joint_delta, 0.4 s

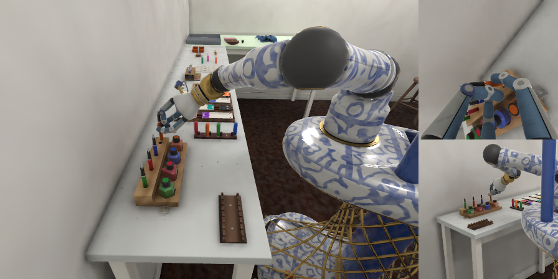R joints -70 73 -72 122 143 68 76, 601 202 101, 69 42 -59, -51 -30 -81, 16, tips 0 20 122, 13 6 145, -11 7 145. Torso joints 528. Base. Camera 193 695 471, 35 -75 -56, -90 -43 2

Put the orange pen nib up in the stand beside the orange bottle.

R490491502503501491509485t500500499i495500498m505499498 B500500500
